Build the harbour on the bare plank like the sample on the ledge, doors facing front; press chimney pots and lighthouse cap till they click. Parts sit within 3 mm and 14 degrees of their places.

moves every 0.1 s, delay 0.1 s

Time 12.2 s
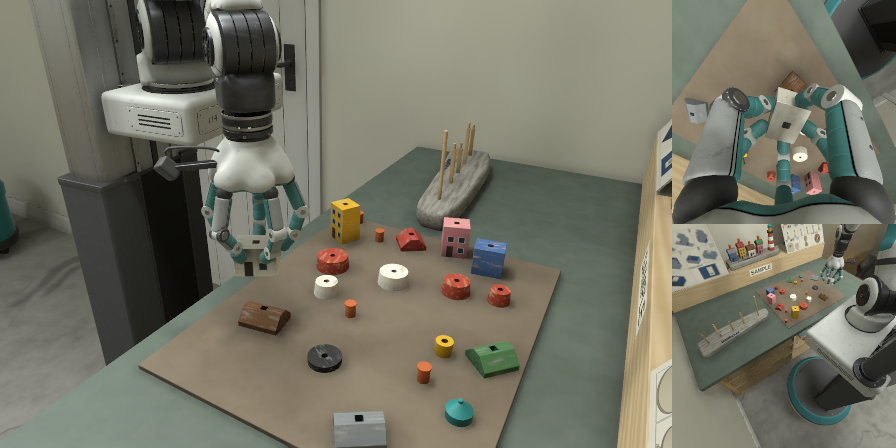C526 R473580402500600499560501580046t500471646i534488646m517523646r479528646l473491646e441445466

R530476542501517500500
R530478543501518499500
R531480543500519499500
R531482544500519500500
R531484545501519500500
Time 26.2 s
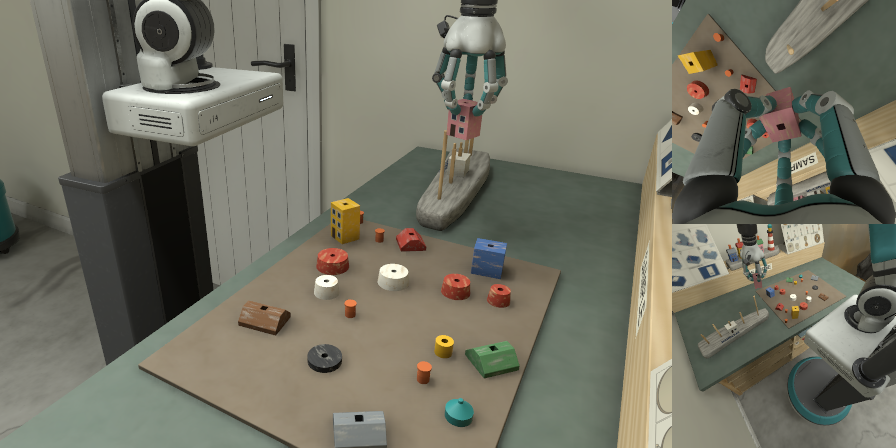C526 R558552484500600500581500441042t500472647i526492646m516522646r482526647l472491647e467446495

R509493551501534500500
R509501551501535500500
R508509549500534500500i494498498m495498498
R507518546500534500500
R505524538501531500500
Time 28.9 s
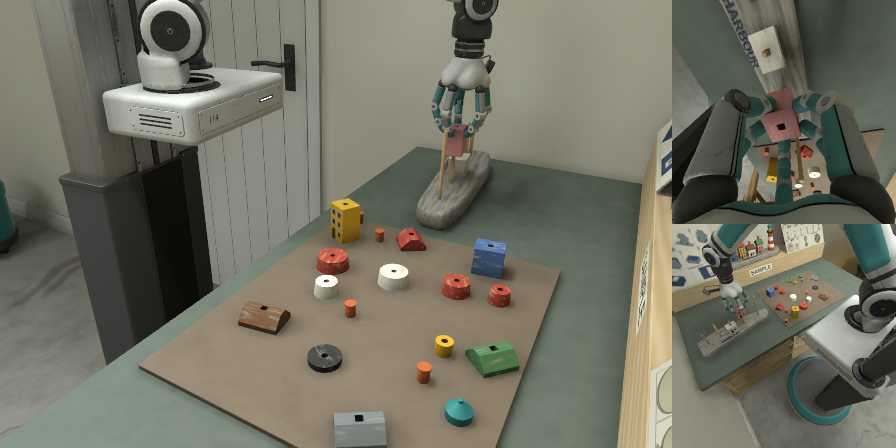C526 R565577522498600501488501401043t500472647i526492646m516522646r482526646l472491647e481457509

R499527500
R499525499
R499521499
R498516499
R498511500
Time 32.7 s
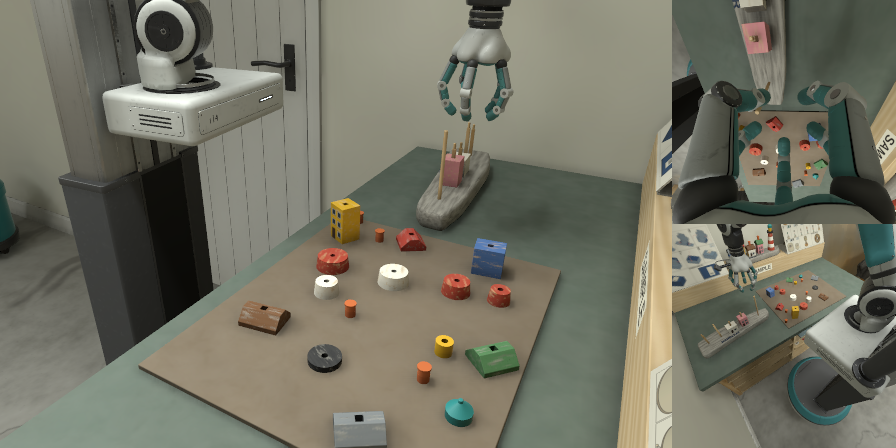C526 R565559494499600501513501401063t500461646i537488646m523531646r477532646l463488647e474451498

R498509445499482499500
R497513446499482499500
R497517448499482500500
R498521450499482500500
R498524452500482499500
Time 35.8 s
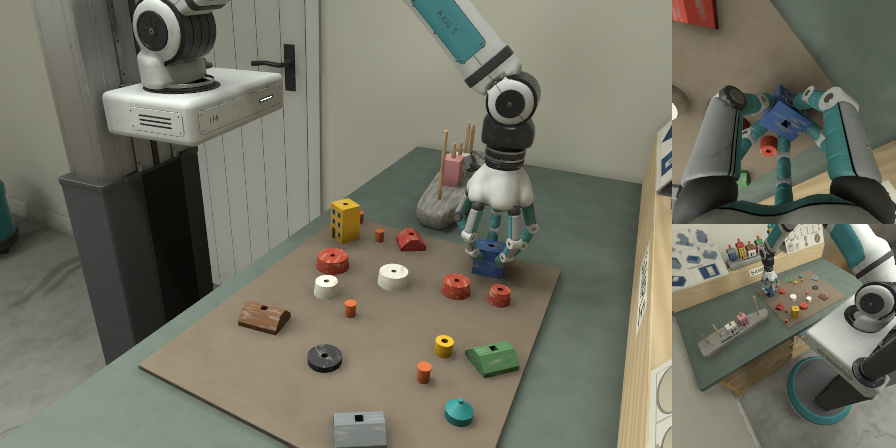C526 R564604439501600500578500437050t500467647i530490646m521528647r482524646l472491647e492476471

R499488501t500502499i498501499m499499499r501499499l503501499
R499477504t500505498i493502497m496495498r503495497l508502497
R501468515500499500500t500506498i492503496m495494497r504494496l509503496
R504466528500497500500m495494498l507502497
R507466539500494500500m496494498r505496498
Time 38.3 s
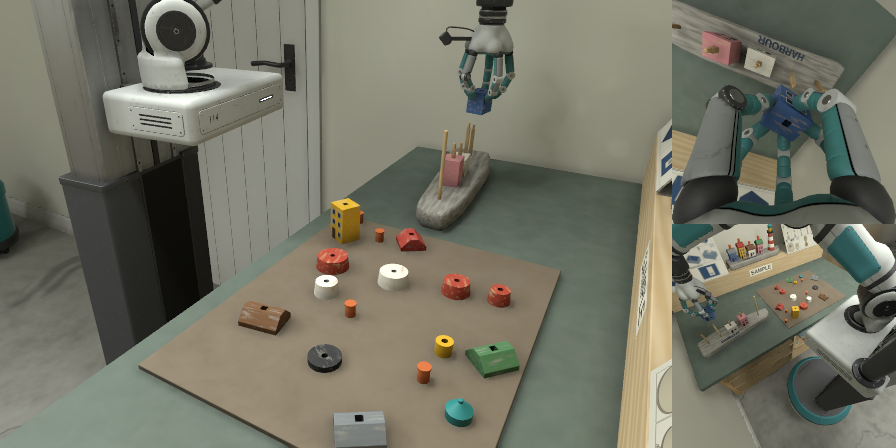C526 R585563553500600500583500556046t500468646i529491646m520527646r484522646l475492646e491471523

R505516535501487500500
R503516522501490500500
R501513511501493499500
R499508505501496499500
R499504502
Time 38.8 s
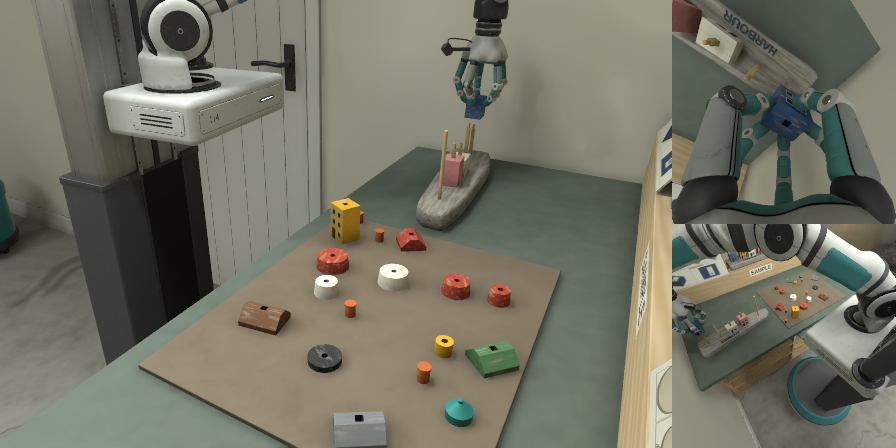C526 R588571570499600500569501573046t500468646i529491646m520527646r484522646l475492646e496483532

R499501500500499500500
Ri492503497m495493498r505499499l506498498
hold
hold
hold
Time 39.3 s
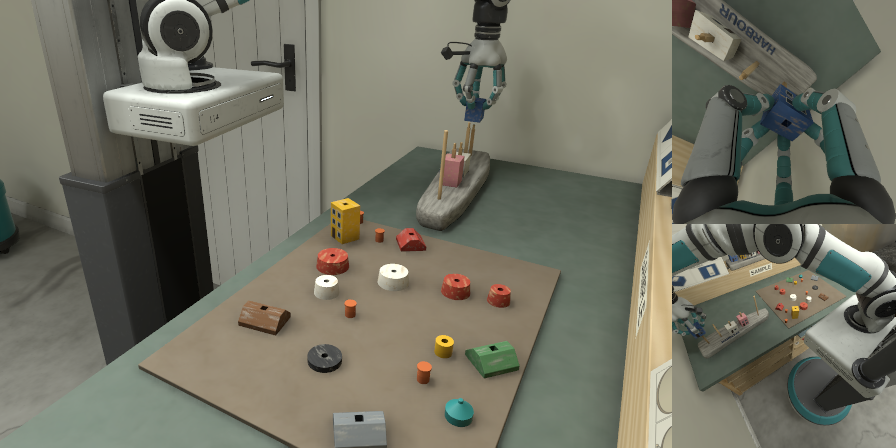C526 R588572571499600500567500574046t500468646i529491646m520527646r484522646l475492646e497484532

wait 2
R498502499500501499500
R498506498499502498500
R498509498
R499510499
R499514499
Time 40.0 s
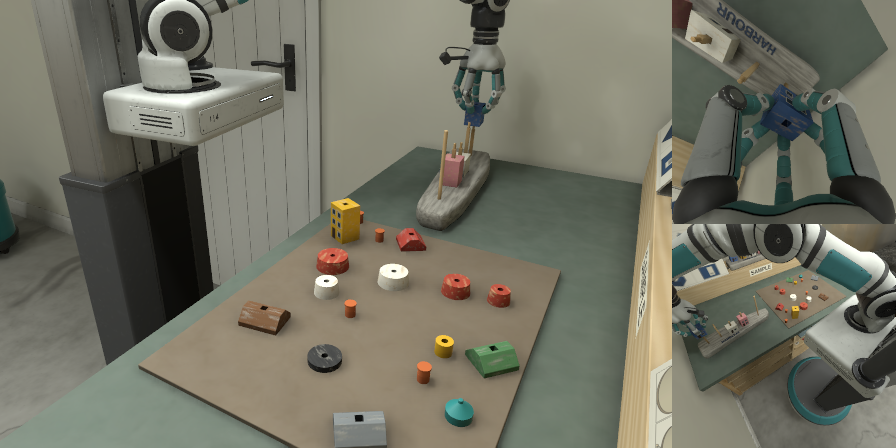C526 R588576570501600499568500573046t500468646i529491647m520527646r484522646l475492646e496483532

R499518499
R498523500
R498526500
R498526499500500499500
R499523499m496492496r505499498
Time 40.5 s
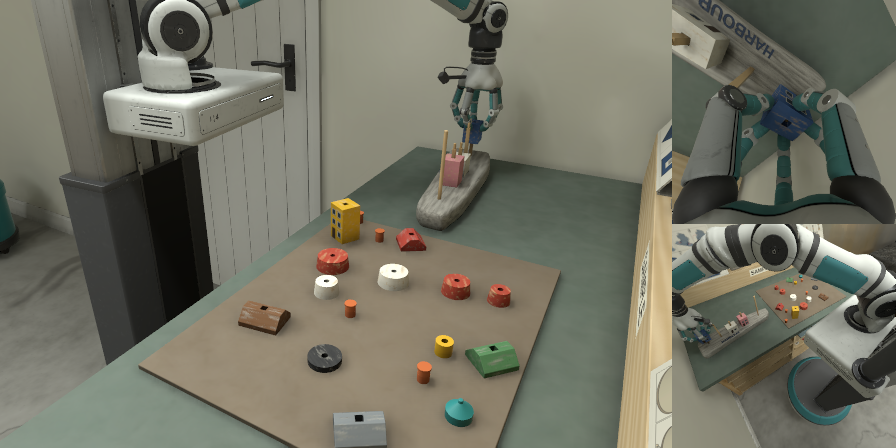C526 R588588570501600499568500573046t500468646i529491647m520527646r484522646l475492646e499488533

R498518499
R498513499
R498508499
R499504499
R499501499
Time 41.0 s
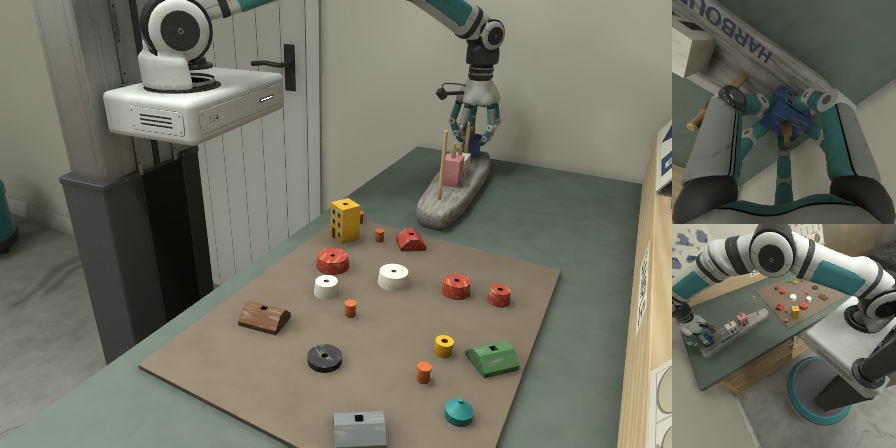C526 R588596570502600499568499573046t500468646i529491647m520527646r484522646l475492646e500492534

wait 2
R498500499t500502499i496501499m498497499r502500499l503499499
Rt500499500i499500500m500499500r500499500l501500500
Ri501500500m501500500r500501500l499500500
Rt500499500m501500500r500501500l499499500
Rt500499500i501500500m501500500r500501500l499499500
Rt500498500m500501500r499501500l499499500
R499499500t500496500i504498500m502503500r498504500l496498500
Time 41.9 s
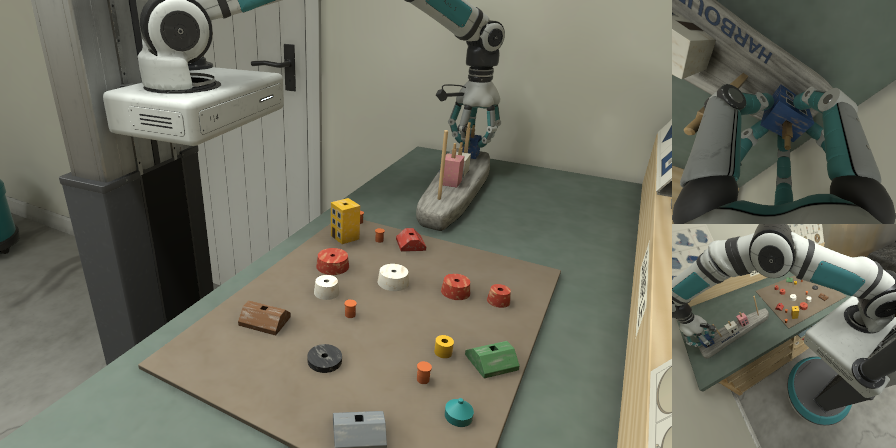C526 R588597570502600499568499573050t500466646i530490647m522528646r483523646l473492647e500493534

Rt500498500r498503500
Rt500499500i504499500r497504500l496498500
Rt500499500i503499500r497504500l494498500
Rm499500500
Rm499499500
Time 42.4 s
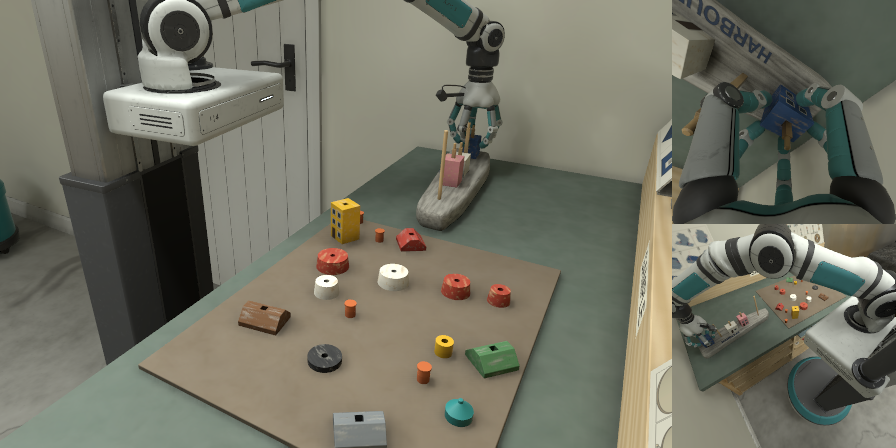C526 R588597570502600499568499573058t500463646i535489647m523531646r480528646l467489647e500493534

R498497499
R498489499
R499479499t500500501r499501501
R498467499
R497459498
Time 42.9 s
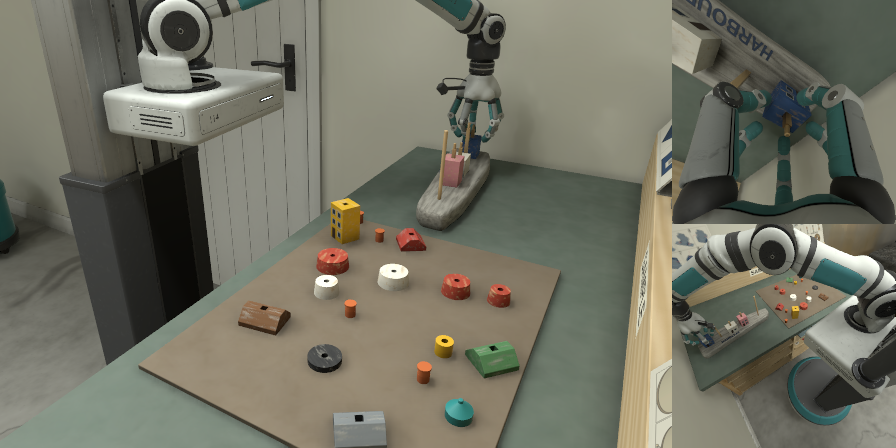C526 R588591570502600499568499573059t500463647i536488647m522530646r478530647l465489647e499491534

R493452491
R487451483t500498500i501500500m501501501r499501500l499499500
R480456473t500495500i504499500m503504501r497504500l495498500
R474464465500501501500t500492500i507498500m504506500r496506500l492498500
R471473459500503501500l494498500
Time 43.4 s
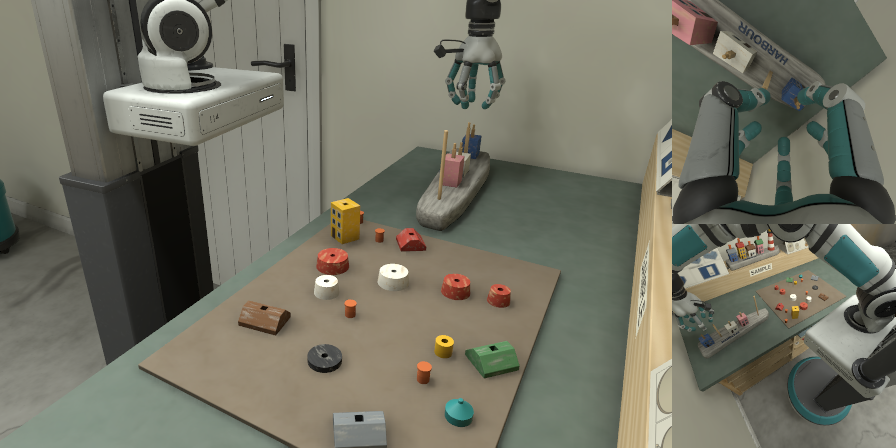C526 R582568562502600500568499573065t500459647i538488647m524533647r476533647l462487647e492473528

R469479457500504500500
R468485456500505500500
R467489455500507501500
R467493454500507501500
R467495454500507501500
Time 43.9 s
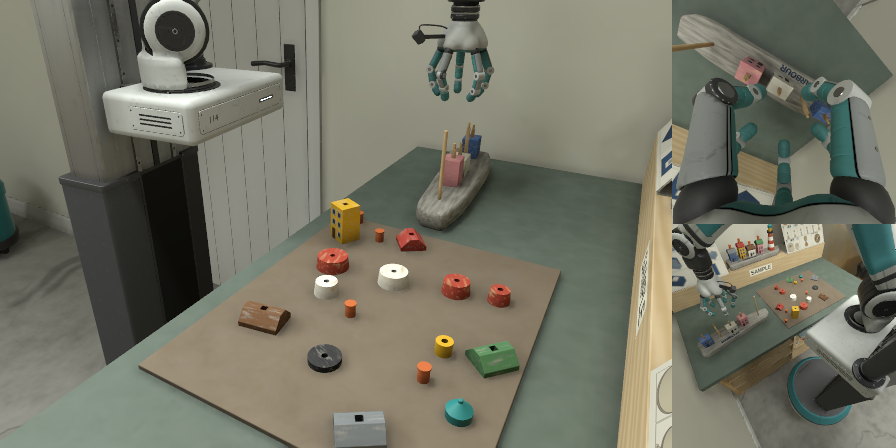C526 R566560538502600500575499566075t500455647i543486647m527537646r474536647l457486647e477454516

R467497454499508501500
R467499454499508500500
R467501454500508500500
R467502454500507500500
R467503454500507501500
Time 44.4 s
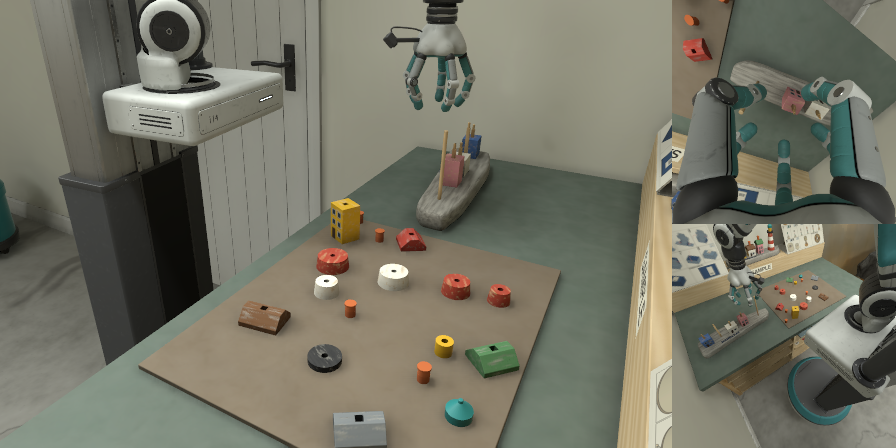C526 R549560514502600500584498555075t500454647i543486647m527537646r474537647l457486647e462444506

R467504455499508501500
R467506455499508501500
R467507455500507500500
R467507454500507500500
R468507454499508500500
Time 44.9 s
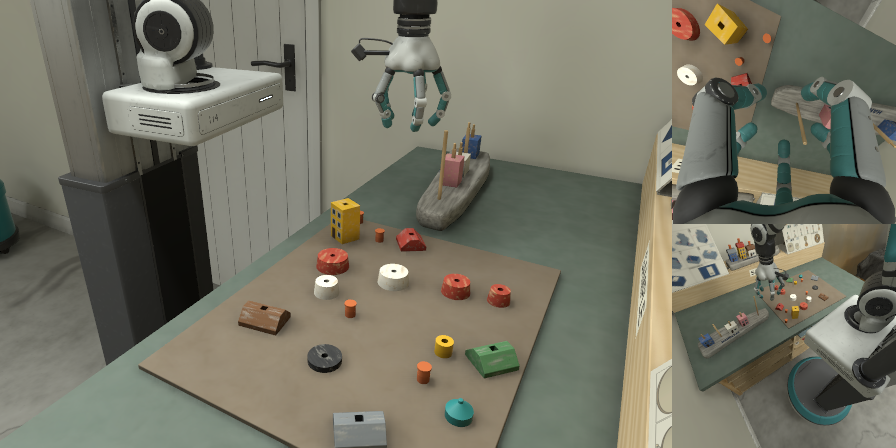C526 R532563490501600501590499543075t500454647i543486647m527537646r474537647l457486647e451439499

R468508455499508501500
R468510455500507501500
R468510455500507500500
R467511455499508500500
R467512455499508500500
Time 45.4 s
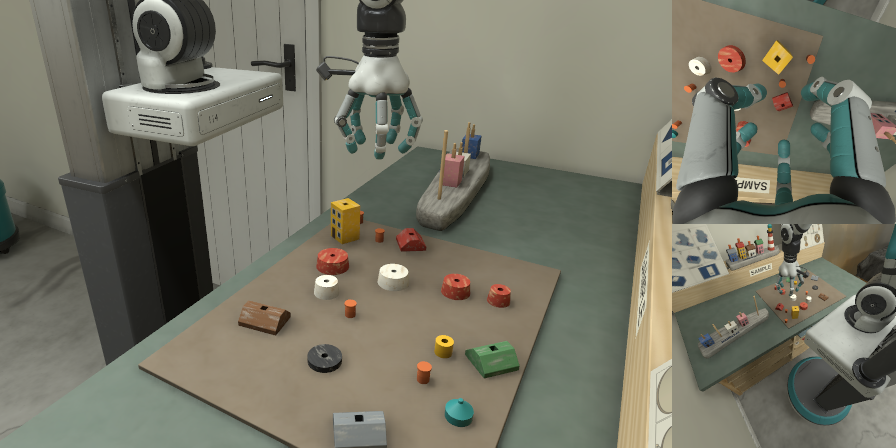C526 R515568466501600501595499530075t500454647i543486647m527537646r474537647l457486647e444438494

R468513455499508501500
R469513455499507501500
R469514455499507500500
R468514455500508500500
R468515456500508501500
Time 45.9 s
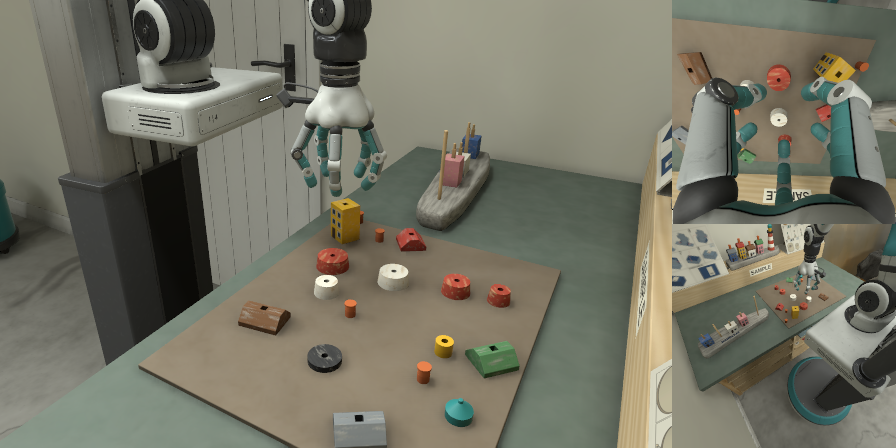C526 R498575442501600500599499516075t500454647i543486647m527537646r474537647l457486647e443438487

R469517456499507501500
R470518456499507500500
R470518456499508500500
R470519458499508501500
R473519463499507501500
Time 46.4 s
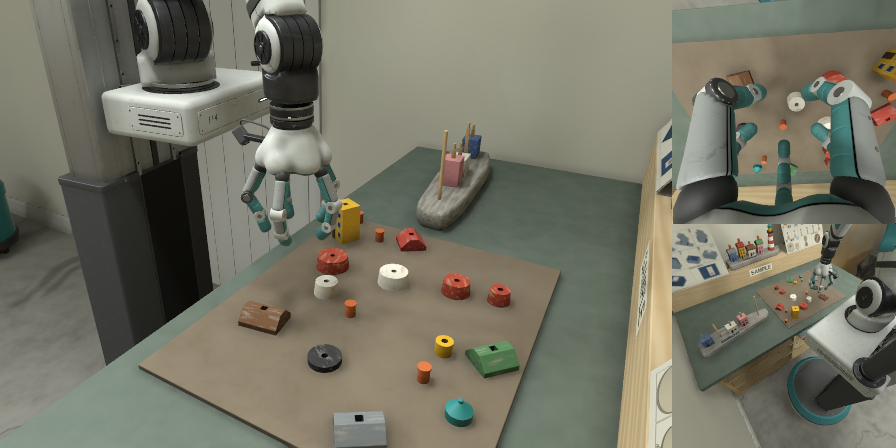C526 R482585419501600501600499502075t500454647i543486647m527537646r474537647l457486647e445442473

R478519468499505500500
R484516476499504500500
R488513483499503501500
R493509491499502501500
R497505496
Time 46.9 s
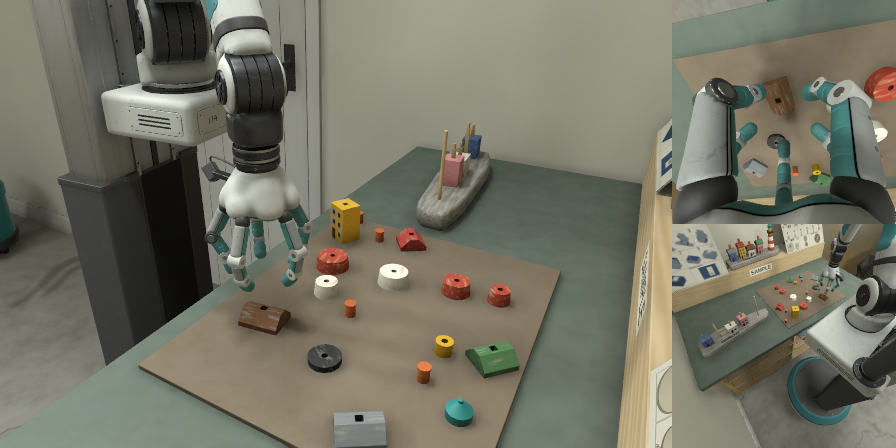C526 R473594405500600500600500494075t500454647i543486647m527537646r474537647l457486647e445449460

R498502500500501500500
hold
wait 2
R500499500
R500500500
R500505501
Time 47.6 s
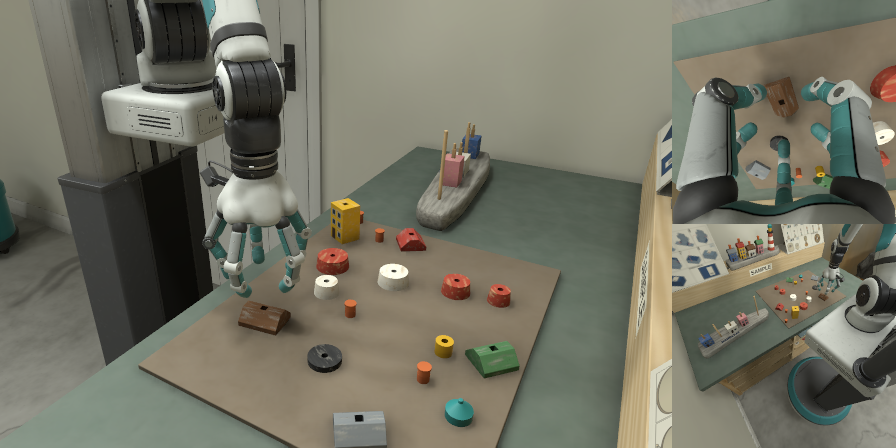C526 R472595405500600500600500493075t500454647i543486647m527537646r474537647l457486647e445450458

R500510501
R500517501
R501522501
R501523501
R500520501t500503500i497501500m499499500r501498500l502501500
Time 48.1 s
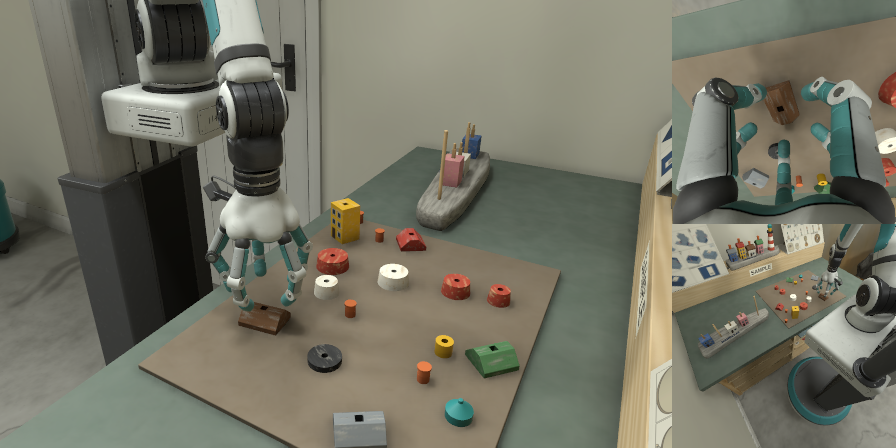C526 R473602405500600500600500493075t500454647i543486647m527537646r474537647l457486647e448453454

R499515501t500506500i494502500m497496500r503495500l505502500
R499510501t500506500
R499504500t500505500i495501500m497496500r503496500l505502500
Rt500502499i498501499m499499500r502498499l502500500
Rt500505499i494502498m497496499r504494498l505502499
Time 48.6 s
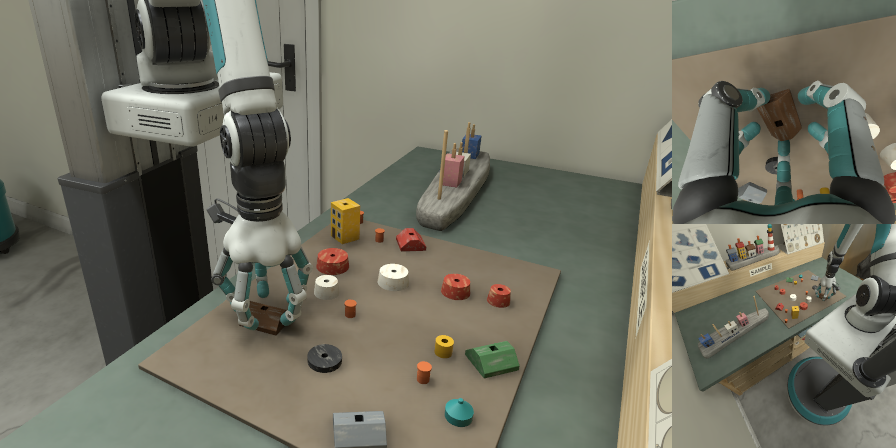C526 R473609405500600500600500493064t500460647i537488647m524533646r476533647l462488647e450458449

Rt500506498i493502497m496495498r505492497l506502498
Rt500507498i493502498m496494498r505492497l507502498
Rt500507498r505491498
Rr504491498
Rr503491498
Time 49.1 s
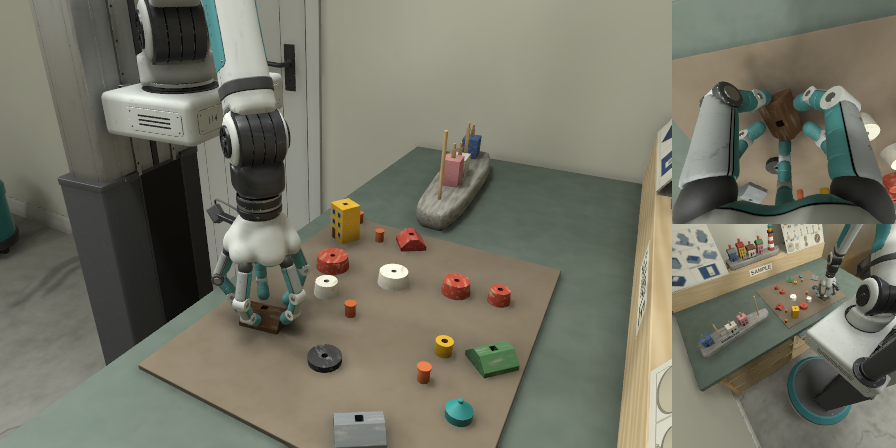C526 R473609405500600500600500493058t500462647i529491644m519527645r478532646l469490645e450458449

R500500502t500505499i501500501m501501501r502493498l499500501
Rt500504499i503499501m502502501r501494498l497499501
Rt500503499i503499501m502503501r501495499l496499501
Ri503499501m502503501r501495499
Ri503499501r501496499l497499500
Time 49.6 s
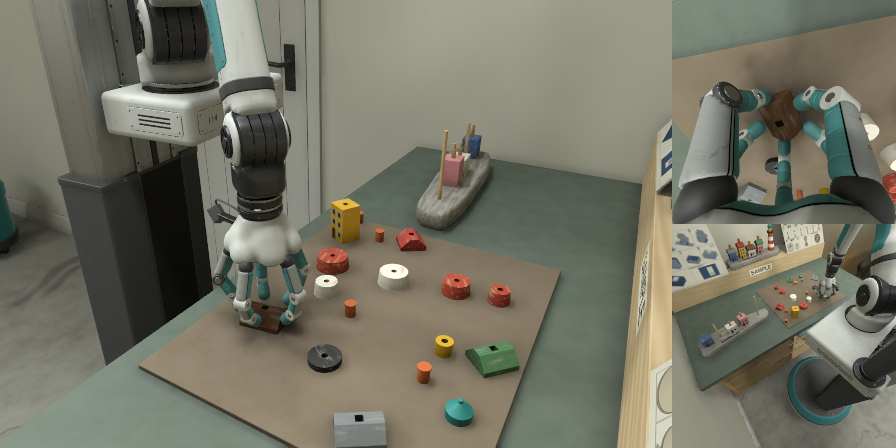C526 R473609405500600500600500493059t500461647i531490645m520528645r477532647l468489645e451458449

Rt500505499i499500500m499500500r502494499l501500500
R499493501t500507499i496501499m497497499r504491498l504501499
R500482501t500507498r504491497
R503470505t500506498i498501499m499498499r504492497l502501499
R507461511t500504498i501500500m501501500r503493498l499500500
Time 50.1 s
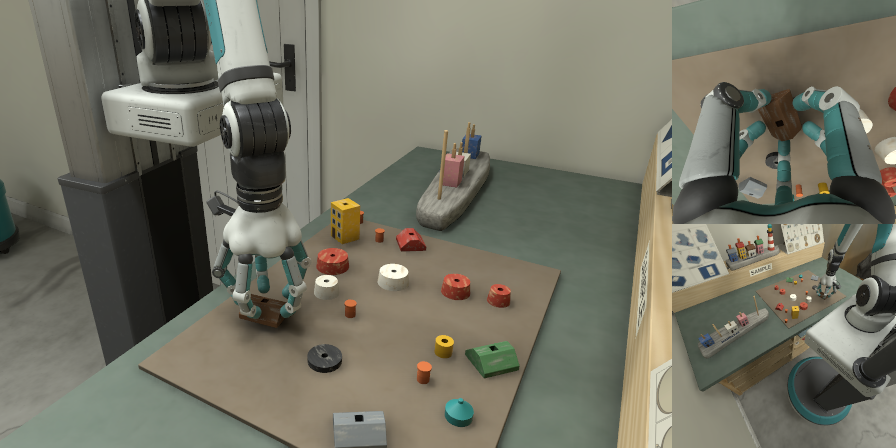C526 R473605406500600500600500493058t500462647i529490645m519527645r477532647l469490645e450456451

R513457520500499500500t500503499i503499501m502502501r502494499l497499501
R519457528500497500500m502503501r501495499
R524461534500494500500i503499501
R526465537500491499500
R528469539501489499500i501500500
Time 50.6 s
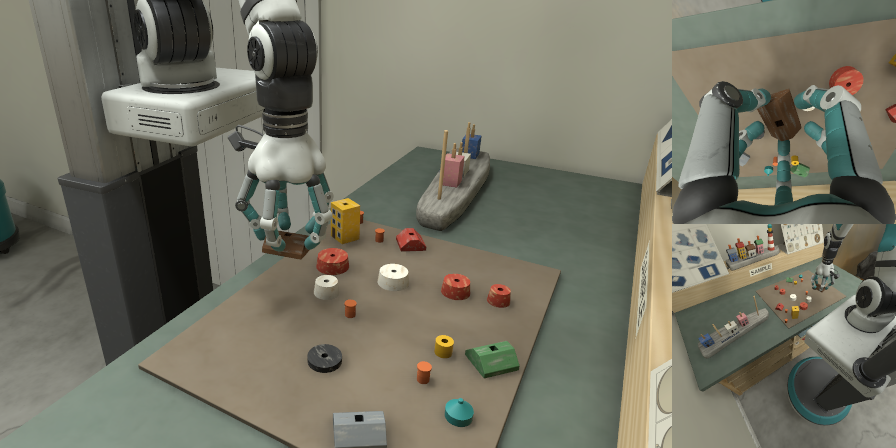C526 R483584419500600499600500499060t500461647i532490646m521529646r477532647l467489646e445444470

R529473541501487500500t500505498i498501499m499499499r503494498l501500499
R530476542501485500500i497501499m499498499r504493498l502501499
R531478543501485500500t500506498i497501499m498497499l502501499
R532480544500485500500i497501499r504491497l503501499
R532482544500485499500t500506498
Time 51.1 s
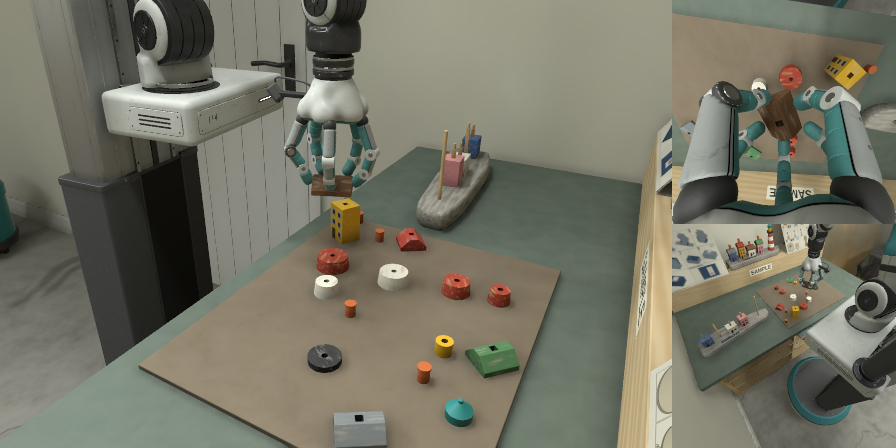C526 R499570441500600499597500523059t500462646i530490645m520528645r477532647l468490645e441438487

R532483544501485499500m499498500r504491497
R532485544501485500500
R533487545501485500500
R533488545501485500500
R533490545501484499500t500506499i501500501m501501500r503492498l499500501
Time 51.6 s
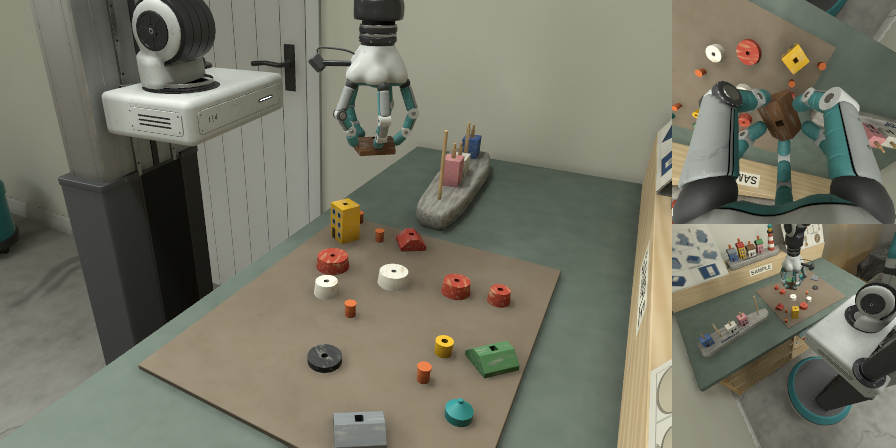C526 R516562465500600499587501549057t500462646i528491644m519526645r477532647l470490644e441437494

R534492546501484499500t500505499
R534493546501485500500m501502500r502493498
R533494546501485500500t500504499i502499501m502503501r502494499l498499501
R533496545501485499500i503499501r501495499l497499501
R533498545501485499500t500503500m502503501r501496499l497499501
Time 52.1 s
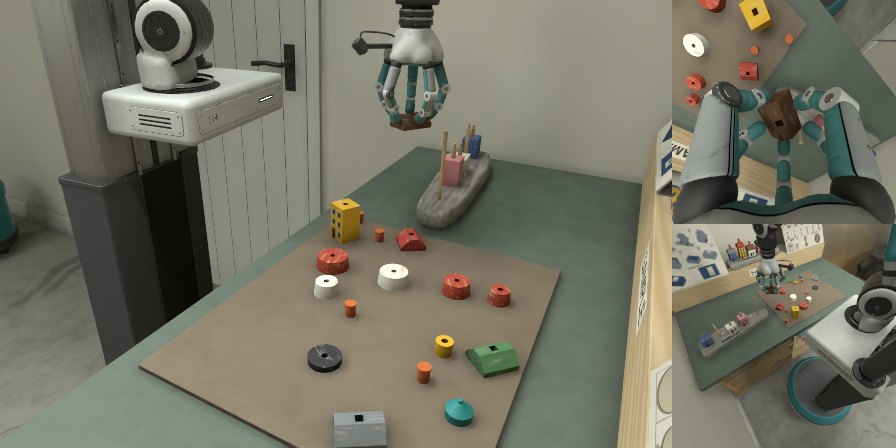C526 R534558490500600499570501572059t500461647i530490646m520528645r477532647l468490645e449439498

R533500545500485500500i503499501l497499501
R533502546500485500500t500503499i502499500r502497499
R533504546501486499500i502499500m501501500l498499500
R532507545501486499500m501501500
R531511544501485499500t500502499r501497499
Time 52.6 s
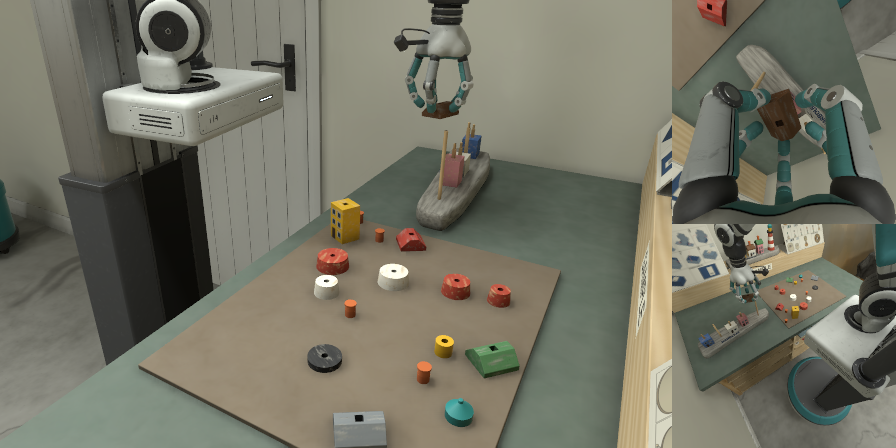C526 R553560515500600499548501588061t500461647i534489646m522530646r477532647l465489646e464445505

R531516543501485500500t500505499i496501499m498497500r504493498l503501499
R528521539500486500500t500507498i494502498m497495498r505491497l506502498
R524526534500486499500m497496498
R518527526501488499500m498498499
R512525517501491499500t500505498i501500500m500501500r503493498l499500500
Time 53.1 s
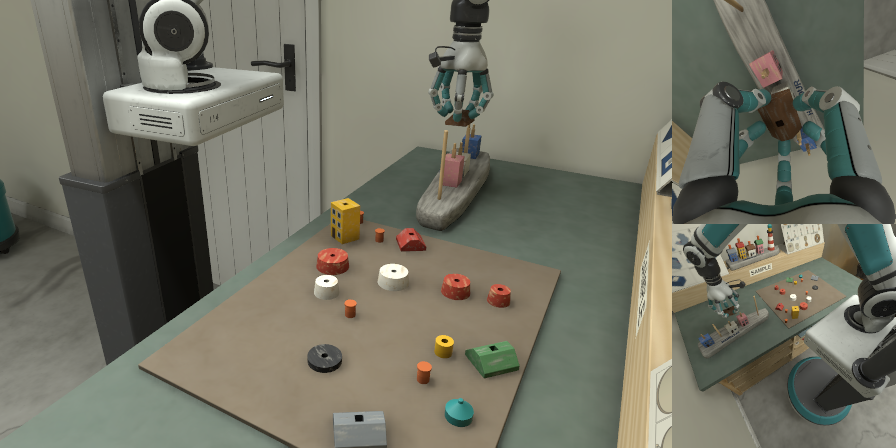C526 R568571536499600499523501597058t500462647i529491644m520527644r477532647l470490645e480457515

R506519509501494499500t500504499i503499501m501502501r502494498l497499501
R502511504500497499500t500503499m502503501
R500505501500498499500t500504499m501501501
R499504500t500506499i499500500m500499500r503493498l501500500
R499503500t500507498i497501499m498497499r504491498l503501499
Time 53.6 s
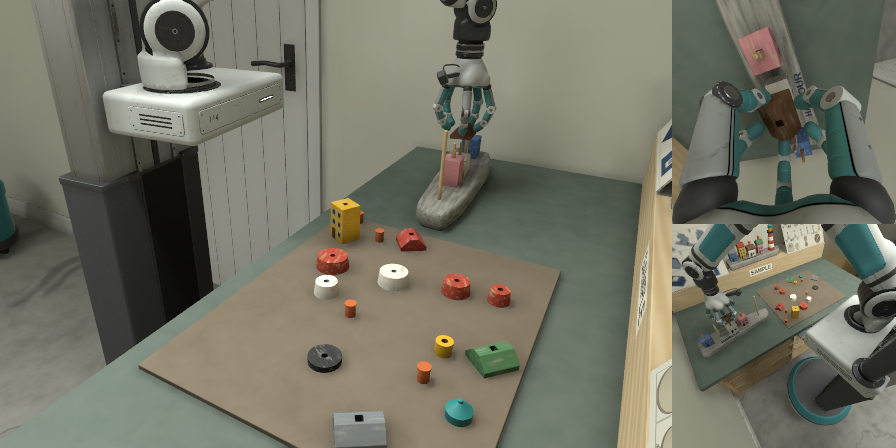C526 R571579540500600499515501599060t500461647i531490645m521529645r477532647l467489645e486463518

hold
Rt500505498i499500500m499500500r503492498l501500500
Rt500504499i502499501m501502501r502494498l498499501
Rt500503499i503499501m502503501l497499501
Ri503499501m502503501r501495499l497499501
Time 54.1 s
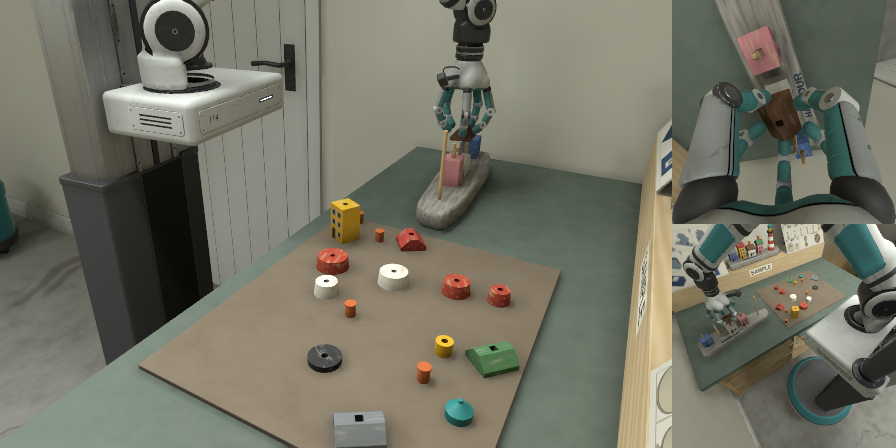C526 R571580540500600499515501599059t500462647i530490645m520528645r477532647l469490645e487464518

Ri503499501m502502501l497499501
R498498498i501500500r502495499l499500500
Rt500505499i499501499m499499499r504494498l501501499
Rt500506499i497501499m498498499r504493498l503501499
Ri497501499m498497499r504492497l503501499
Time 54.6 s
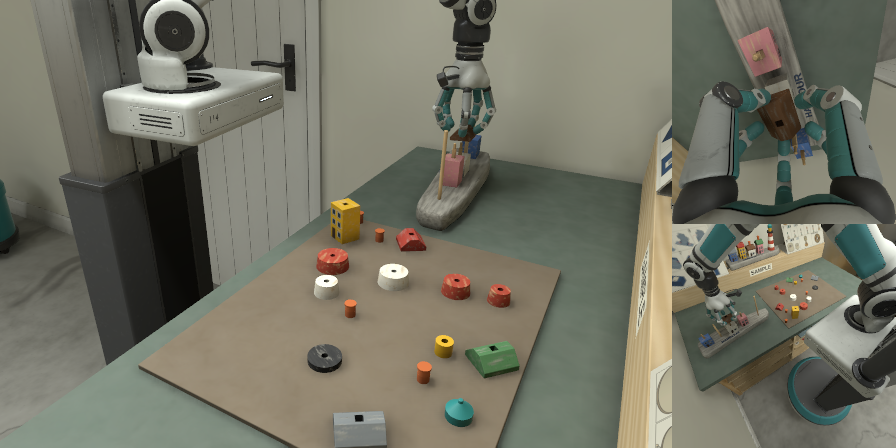C526 R571580540500600499515501599060t500462647i531490645m521529645r477532647l467489645e486463518

Rm499498500r503492498
Rt500504499i501500501m501501501r502494499l499500501
Rt500503499i503499501r501495499l497499501
Rm502502501
Rm502502500r502496499l498499500
Rt500503499i502499500l498499500
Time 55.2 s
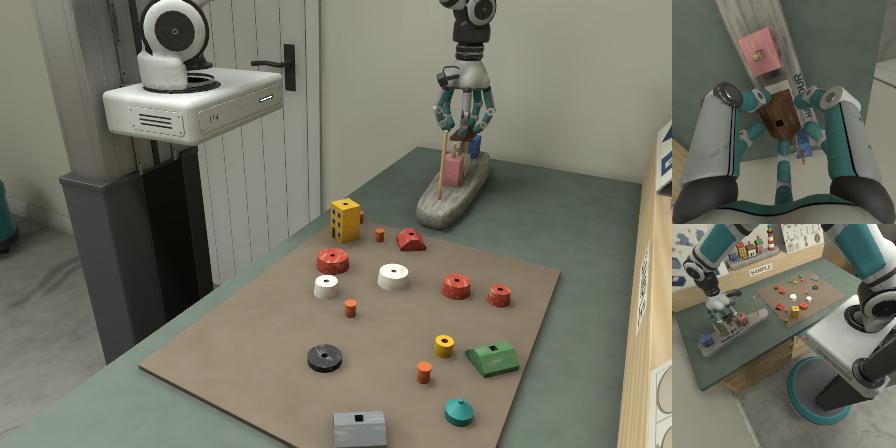C526 R571580540500600499515501599060t500461647i532490646m521529646r476532647l466489646e486463518

hold
Rm501501500r501497499
R499499499500499501500t500504499i498500500m499499500r503494499l502501500
R498502499502498503500t500506498i496501499m497497499r504492498l504502499
R498505499503498504500t500507498i495502499m496496499r505491497l505502499
R498507498503498504500t500506498i497501499m498498499r504493497l502501499
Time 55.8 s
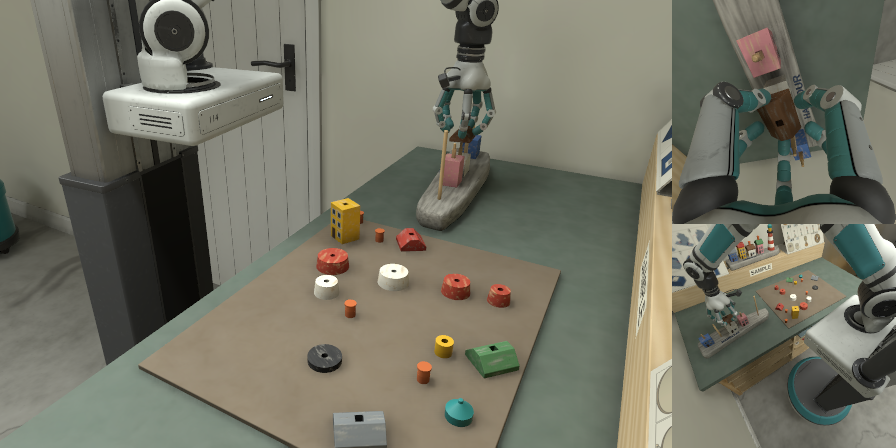C526 R571581539497600501513499599059t500462647i531490645m521529645r477532647l467490645e487464518

R498509499t500504499i501500500m501500500r503494498l499500500
R499513499m502502501r502495499l498499501
R499515500t500503499i503499501r501495499l497499501
R499514500i503499501m502502501
R498511500m501502500r501496499
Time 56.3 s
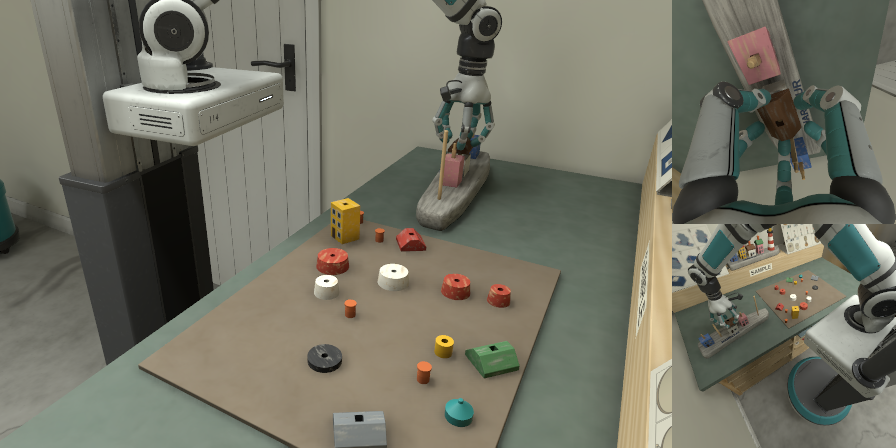C526 R571588539494600503512498599060t500461647i531490645m521529646r477532647l467489646e491468518

R498507499t500503499m501502500l498499500
R499504499m500501500l499499500
R499501499t500505498i497501499m498498499r504493498l502501499
Rt500507498i495502498m497495498r505491497l505502498
Rl505502499
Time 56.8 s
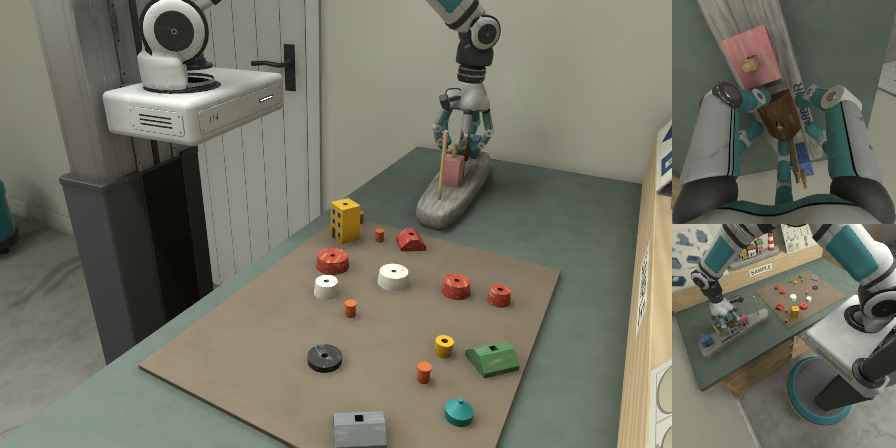C526 R571591539495600503512498599060t500462646i532490645m521529646r477532647l466489645e492470518

Ri497501499m498497499
Rt500505499m499499500r503493498l501500500
R499499500t500502499i501500500m500501500r501498499l499500500
R499500500t500499500m501502500r499500500l498499500
Ri502499501r499500500l498499500
Rt500499500i502499500m502502500r499501500l498499500
Rt500499500i503499500l498499500
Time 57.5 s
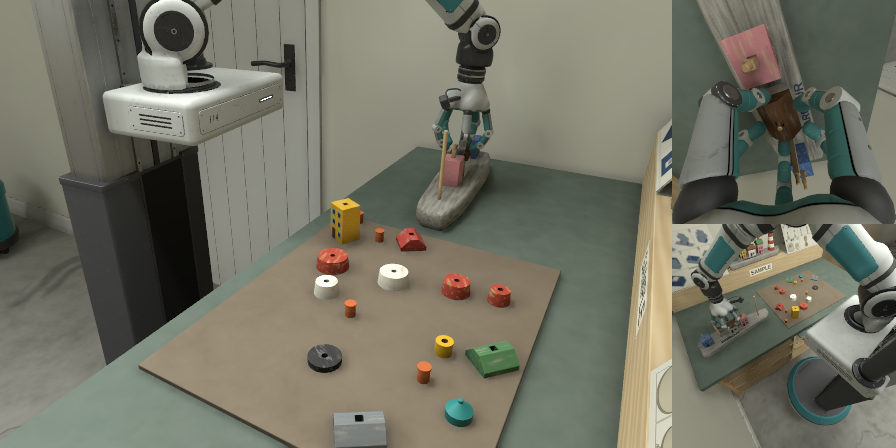C526 R571591539495600503512498599060t500460647i529491644m520527644r476533647l468490644e492470518

Rt500497500i504499500m503503501r498503500l496499500
Rt500497500l496499500
Ri506498501m502504501r499501500l495499501
Ri506498502m502504501l496499502
Ri506498502m502503501l496499502
Rm502502501l497499501
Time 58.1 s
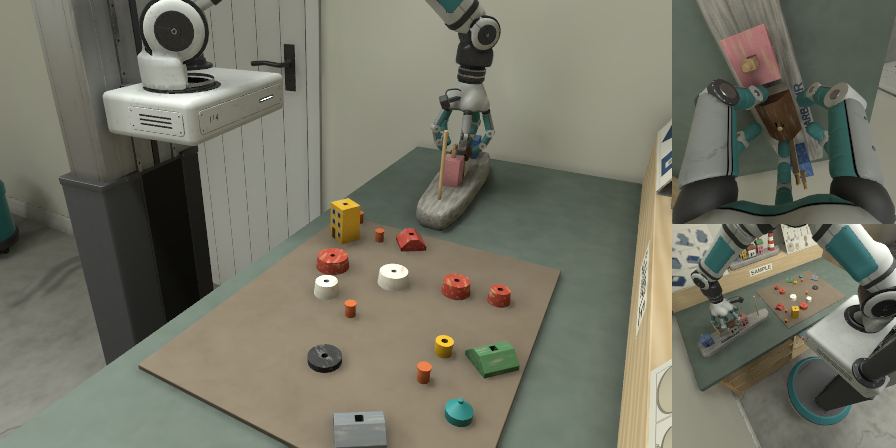C526 R571591539495600503512498599068t500457647i536488645m523532645r475536647l462488645e492470518

hold
R498497500i502499500
R498488499m501501500
R497476498
R494464494
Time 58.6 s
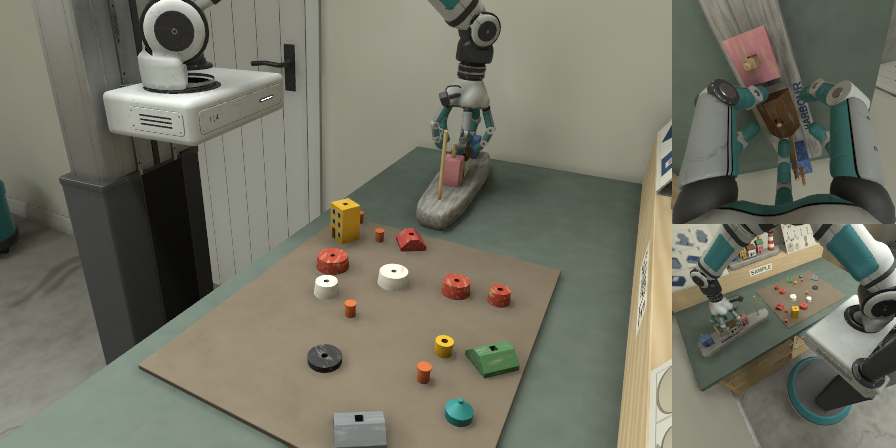C526 R571588539495600503512498599070t500457647i541487647m525534646r475536647l460487646e492469518

R489456489t500502500i498501500m499499500r501498500l502500500
R480456480500501500500t500505500i495502500m497496500r503495500l505501500
R471462472500502500500t500505500
R465471465499503500500t500505500i495501500m497496500r503495500l504501500
R462479462499504500500t500501500i499500500m499499500r501498500l501500500
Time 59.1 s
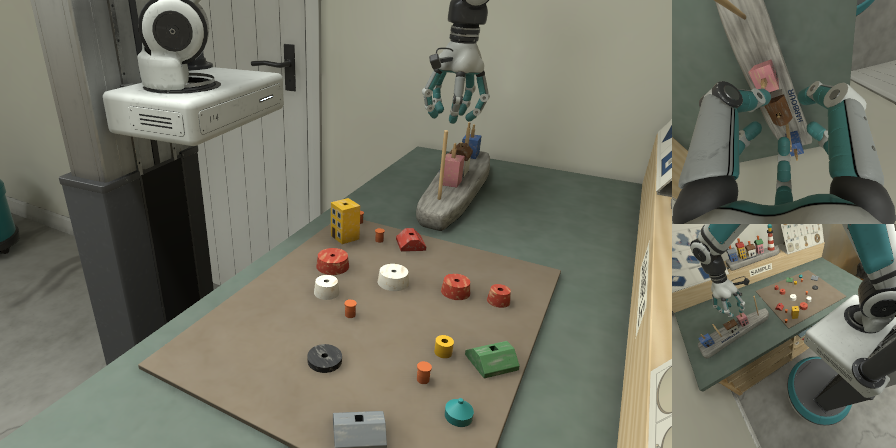C526 R561568530496600503514498599061t500462647i537488647m523531646r477531647l464488646e479455512

R460487460499504500500t500505499i494502499m496495499r504494498l506502499
R459492459499505500500t500501500i499500500m500499500r501499500l501500500
R458497459499505500500t500502499i498501499m499498499r502498499l502501499
R458501459499504499500t500499501i501500501m500500501r499501501l499500501
R459504460499504499500
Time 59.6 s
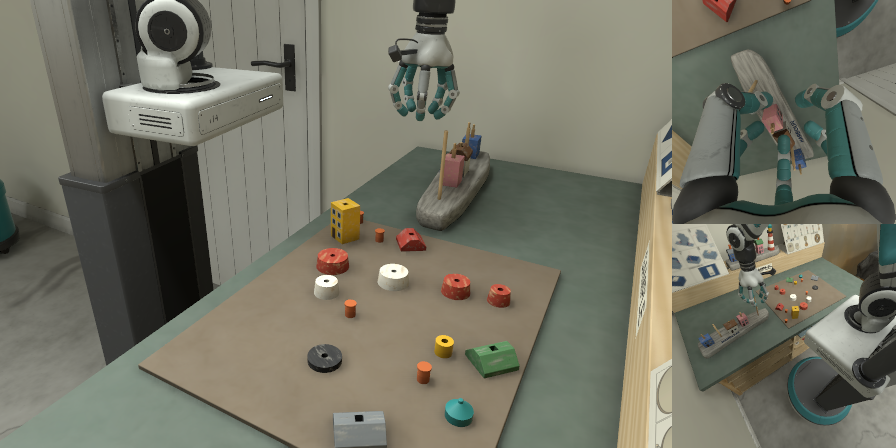C526 R540563508497600502522499598053t500465646i533489646m521528646r480528646l467489646e460443504

R459507460499505500500
R459510460499505500500
R460512460499504499500
R460515460499504499500
R461518461499505500500
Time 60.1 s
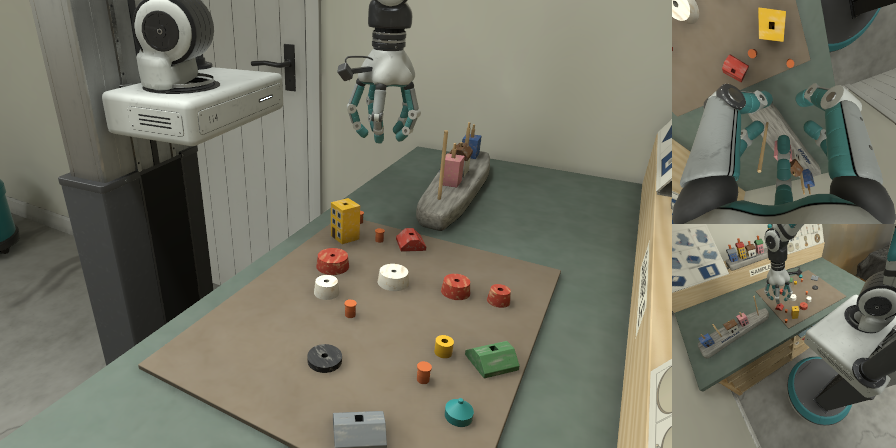C526 R519568487499600501530499595055t500464647i534489647m521528647r479528647l466489647e446438499

R465521465499505500500
R470522470499504499500
R477521478
R485517485499502500500
R492512491
